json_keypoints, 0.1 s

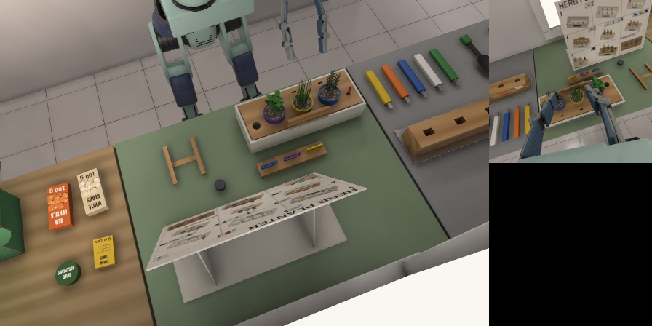R 435 170 235, 66 -8 -75, -10 -100 2, 67. Base. Camera 950 -140 891, -40 10 -91, 35 94 -5
{"arm": {"points": [355.9, 179.8, 324.6, 438.8, 213.2, 233.6, 430.6, 127.0, 235.7]}, "base": [0.0, 0.0, 0.000]}

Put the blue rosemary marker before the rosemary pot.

{"arm": {"points": [395.3, 136.1, 336.8, 468.6, 171.2, 238.4, 462.0, 84.9, 240.9]}, "base": [0.1, 0.0, 0.000]}
